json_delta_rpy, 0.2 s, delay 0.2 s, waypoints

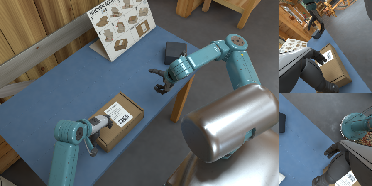R 479 -216 1008, 88 0 -48, -48 -3 -88, 75, tips 15 1 125, 21 92 125, 4 92 125. L 463 123 989, 0 0 -100, -18 98 0, 75, tips 15 -2 124, 21 -92 125, 4 -92 125. Base. Camera 119 324 1823, 36 -44 -82, -74 -67 3

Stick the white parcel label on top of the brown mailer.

{"right": {"position": {"x": 0.8, "y": -0.9, "z": 0.3}, "rotation": {"roll": 0.0, "pitch": 0.0, "yaw": -0.1}, "grip": 0.79, "thumb": {"thumb_x": 0.1, "thumb_y": -0.1, "thumb_z": -0.1}, "index": {"index_x": -0.1, "index_y": 0.6, "index_z": -0.1}, "middle": {"middle_x": 0.1, "middle_y": 0.2, "middle_z": 0.0}}, "left": {"position": {"x": -2.7, "y": 29.9, "z": 10.0}, "rotation": {"roll": -0.1, "pitch": 0.3, "yaw": 0.8}, "thumb": {"thumb_x": -0.4, "thumb_y": 0.8, "thumb_z": -0.1}, "index": {"index_x": -0.4, "index_y": -0.1, "index_z": -0.1}, "middle": {"middle_x": 0.0, "middle_y": -1.0, "middle_z": -0.1}}, "base": {"forward": 0.1, "left": 0.0, "turn_left": 0.0}}
